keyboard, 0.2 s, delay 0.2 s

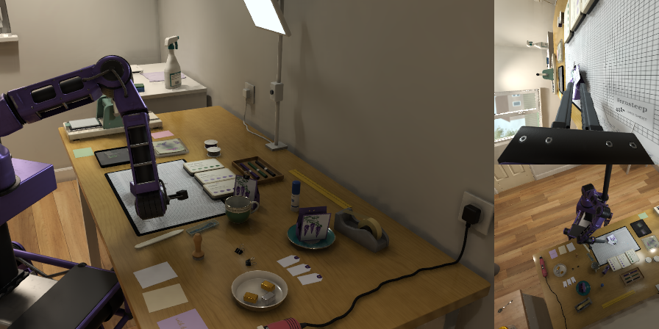R -270 657 1238, -14 34 93, 5 94 -34, 13. Camera 710, 0 41 91, 100 -1 0

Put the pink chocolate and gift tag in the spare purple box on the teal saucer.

> a2 f7 w13
